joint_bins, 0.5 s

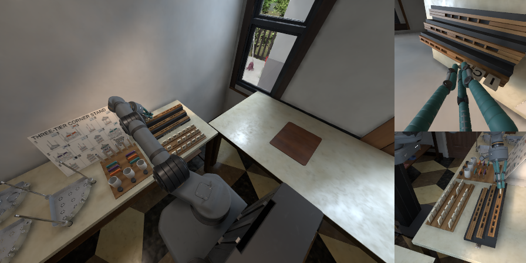R joints -23 22 77 29 -62 76 -59, 795 -98 145, 23 -58 -78, -73 42 -53, 12. Torso joints 778. Base. Camera -2 118 828, 49 -42 -76, -65 -76 0

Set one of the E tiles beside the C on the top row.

129 127 128 128 128 129 128 52 128 128 128 128
